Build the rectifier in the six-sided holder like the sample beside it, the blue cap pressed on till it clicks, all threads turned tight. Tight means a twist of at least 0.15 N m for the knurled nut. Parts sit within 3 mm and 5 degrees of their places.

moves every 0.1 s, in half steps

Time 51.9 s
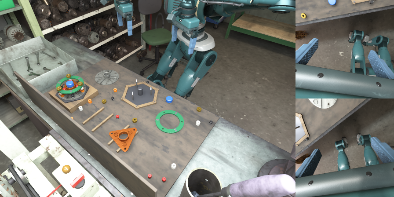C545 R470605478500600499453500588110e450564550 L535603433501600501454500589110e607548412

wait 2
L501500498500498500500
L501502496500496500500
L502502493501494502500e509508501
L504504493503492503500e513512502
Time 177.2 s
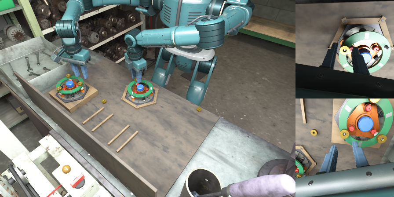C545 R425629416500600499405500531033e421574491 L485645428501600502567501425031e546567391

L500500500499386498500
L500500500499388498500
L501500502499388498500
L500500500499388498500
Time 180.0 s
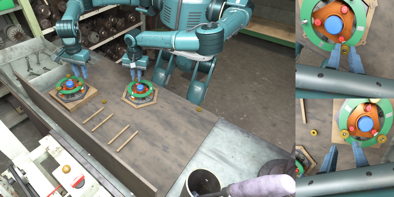C545 R425629416500600500405500531033e421574491 L485645428501600501407500537018e547572390

L501500502501612502500
L501500502501614504500
L501500502501614502500
L501500502501612502500
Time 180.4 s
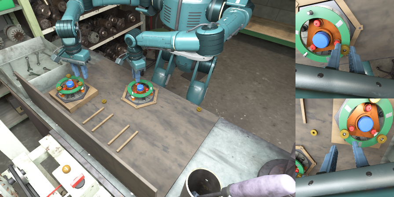C545 R425630416500600500405500531033e421574491 L485645428501600501463499593018e547573390

L501500502501612502500
L501500502501606502500
L500500500502568499500
L500500500502526499500
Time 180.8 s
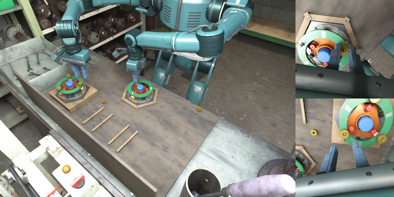C545 R425629416500600500405500531033e421574491 L485645428501600502531498595018e547574390

hold
hold
L500500500500454500513
L500500500500408500500
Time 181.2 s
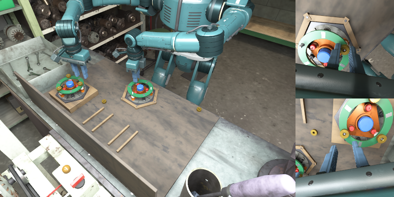C545 R425629416500600500405500531033e421574491 L485645428501600502522498598024e547574390

L502500499501388498500
L502500499501388498500
L500500500499388498500e497492503
L500500500499388498500
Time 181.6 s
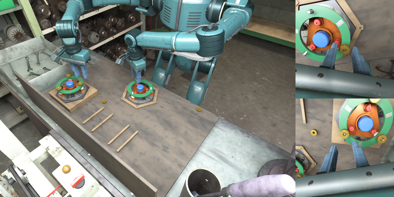C545 R425630416500600500405500531033e421575491 L485645428501600502444499583031e547573390

L500500500500388500500
L500500500500386500500
L500500500499386498500
L498500501501388498500
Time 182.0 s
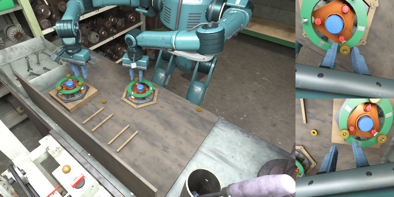C545 R425629416500600499405500531033e421575491 L485645428501600502401500515031e547572390

L500500500501388498500
L500500500500388500500
L500500500499386498500
L500500500499386498500e497486503
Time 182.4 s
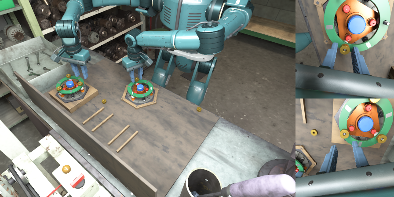C545 R425629416500600499405500531033e421575491 L485645428501600502421502438031e547571390

L500500500499388498500
L500500500499388498500
L500500500499388498500
L500500500499388498500
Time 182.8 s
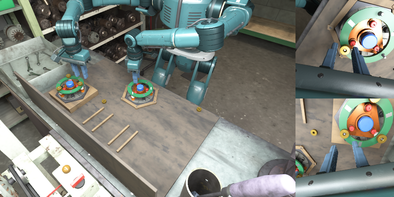C545 R425630416500600500405500531033e421574491 L485645428501600502492502400031e546569391

L500500500500388500500
L500500500500386500500
L500500500499386498500
L500500500499388498500
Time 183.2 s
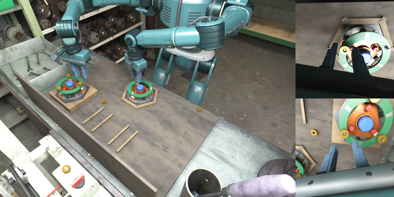C545 R425629416500600500405500531033e421574491 L485645428500600502567501426031e546567391

L500498500499388498500e495484506
L500498500501388498500
L500500500501388498500
L500500500499386498500
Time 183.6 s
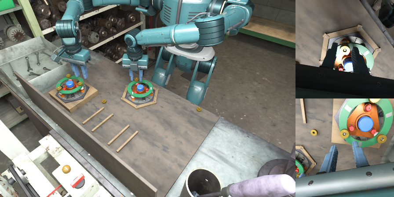C545 R425629416500600499405500531033e421574491 L485645428501600502600499498031e546565392

L500500500499386498500
L500500500500402500469
L500500500500478500500
L500500500500562500500
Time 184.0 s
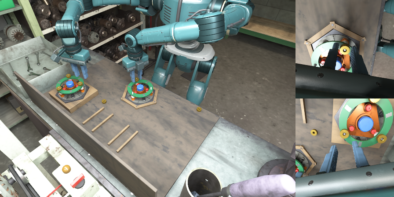C545 R425629416500600500405500531033e421574491 L485645428500600502585499552023e546563392

L500500500500604500500
L500500500501612502500
L500500500501612502500
L500500500501614502500
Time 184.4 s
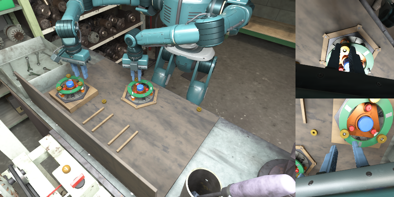C545 R425629416500600500405500531033e421574491 L485645428501600502597499477018e546566391

L500500500501614502500
L500500500501612504500
L498500501501612504500
L498500501501614504500
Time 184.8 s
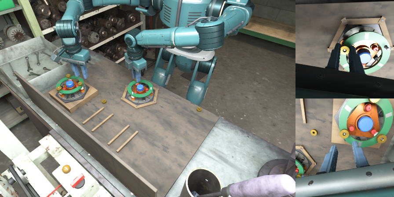C545 R425629416500600499405500531033e421574491 L485645428501600502550501413018e546568391

L498500501501614502500e500500500
L498500501501612502500
L498500501501612504500
L498500501501612504500
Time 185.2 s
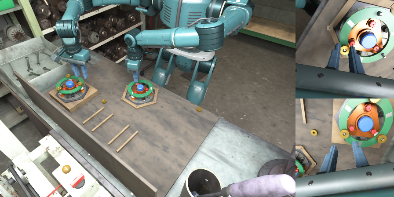C545 R425629416500600499405500531033e421574491 L485645428501600501470502404018e546569390

L498500501501614502500
L498500501501614502500
L498500501501612502500
L499500502501612502500
